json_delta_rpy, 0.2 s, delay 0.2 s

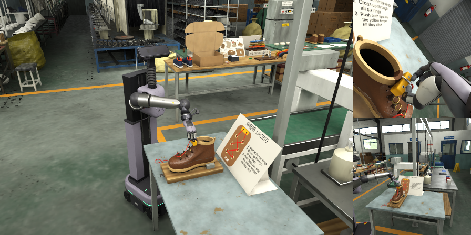R 630 -242 207, 0 0 -100, 87 -49 0, 6, tips 15 26 90, 15 52 91, 6 37 62, -8 34 55. Base. Camera 1423 -1220 968, -61 66 -44, 74 68 -1

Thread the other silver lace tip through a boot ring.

{"arm": {"position": {"x": 0.8, "y": -2.9, "z": 0.1}, "rotation": {"roll": 0.1, "pitch": 0.0, "yaw": 5.0}}}
